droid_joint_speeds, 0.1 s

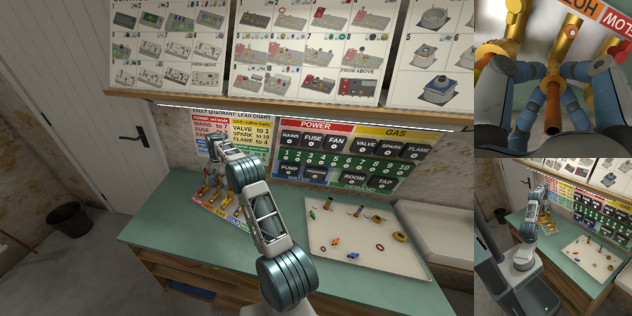R joints -34 -1 51 55 0 74 -13, 613 392 90, 0 0 -100, 66 75 0, 30, tips 0 -25 157, 25 0 157, 0 24 157, -23 0 157. Torso joints 550. Base. Camera 25 179 735, 78 15 -61, 19 -98 0

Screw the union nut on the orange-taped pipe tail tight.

[-0.20, 0.28, 0.01, -0.01, -0.04, 0.00, 1.90, 0.92, 0.000, 0.000, 0.000, 0.014, 0.000, 0.006, 0.000, 0.011, 0.004, -0.020, 0.000, 0.004, 0.000, 0.000, 0.000, 0.00]
